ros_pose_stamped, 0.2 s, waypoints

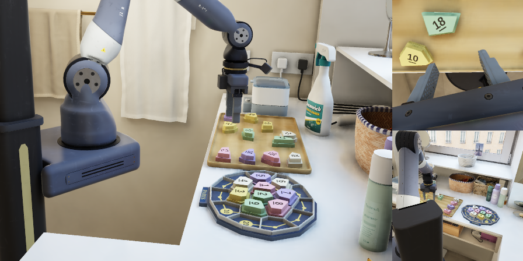R 376 -232 77, 0 -1 -100, -61 -79 1, 63. Base. Camera -629 -1000 414, 71 64 -29, 68 -74 4
pose: {position: {x: 0.3765, y: -0.2325, z: 0.0771}, orientation: {x: 0.946, y: -0.324, z: 0.002, w: 0.004}}
gripper: {position: 0.0628}
base: {forward: 0.0000, left: 0.0000, turn_left: 0.000}

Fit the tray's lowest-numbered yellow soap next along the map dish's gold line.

pose: {position: {x: 0.4126, y: -0.1984, z: 0.0718}, orientation: {x: 0.957, y: -0.290, z: 0.005, w: 0.001}}
